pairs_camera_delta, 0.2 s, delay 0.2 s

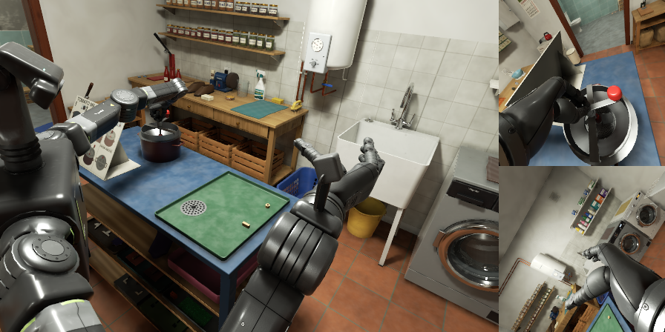R 141 -35 482, -9 -62 78, 99 1 12, 96, tips 15 -12 123, 21 106 124, 4 106 125, -13 107 122, -28 104 102. L -444 -233 1442, -13 75 65, 98 21 -4, 0, tips 16 -43 124, 24 -52 126, 6 -49 123, -9 -40 62, -21 -40 56. Base. Camera 1591, 8 -87 -48

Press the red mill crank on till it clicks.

R: position x=+0 y=-1 z=+2 rotation rx=-0.1 ry=+0.0 rz=+0.0 | L: position x=-1 y=+11 z=+6 rotation rx=-0.5 ry=+0.1 rz=+0.0 thumb thumb_x=+1 thumb_y=-19 thumb_z=-9 index index_x=-3 index_y=+12 index_z=-5 middle middle_x=-1 middle_y=+8 middle_z=-4 ring ring_x=+0 ring_y=-1 ring_z=-4 little little_x=+0 little_y=-1 little_z=-3 | base forward=+0 left=+0 turn_left=+0.0
